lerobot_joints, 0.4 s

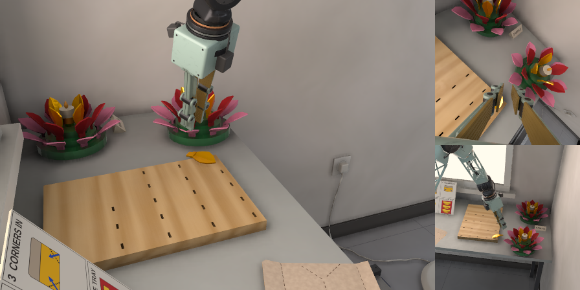R joints -10 34 112 -42 26 61, 813 30 125, 27 -26 -93, -26 -95 18, 25. Torso joints 28. Base. Camera 465 843 506, 29 -84 -46, -94 -33 0
{"j1.pos": -9.5, "j2.pos": 34.4, "j3.pos": 112.1, "j4.pos": -42.5, "j5.pos": 26.1, "j6.pos": 60.6, "grip.pos": 14, "t1.pos": 27.9, "forward.pos": 0.0, "left.pos": 0.0, "turn_left.pos": 0.0}

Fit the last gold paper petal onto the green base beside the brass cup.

{"j1.pos": -11.5, "j2.pos": 38.2, "j3.pos": 113.0, "j4.pos": -52.1, "j5.pos": 23.9, "j6.pos": 72.2, "grip.pos": 14, "t1.pos": 28.0, "forward.pos": 0.1, "left.pos": 0.0, "turn_left.pos": 0.0}
